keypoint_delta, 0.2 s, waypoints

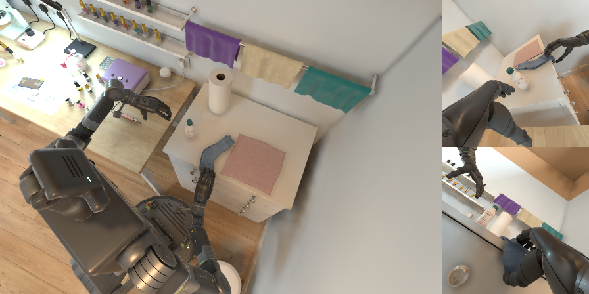R -23 1100 340, 25 40 88, 11 -92 39, 64, tips 15 7 124, 21 86 125, 4 87 125, -13 87 122, -28 89 109. L -256 965 576, 18 98 -1, -98 18 6, 96, tips 15 12 123, 21 -106 124, 4 -106 125, -13 -107 122, -28 -104 102. Base. Camera 1397, 4 91 41, 100 -5 0

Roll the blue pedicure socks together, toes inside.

R502492503495518485499516500t500498500i499502500m500501500r500502500l500502499 L500500500500500500500500500 B500500500
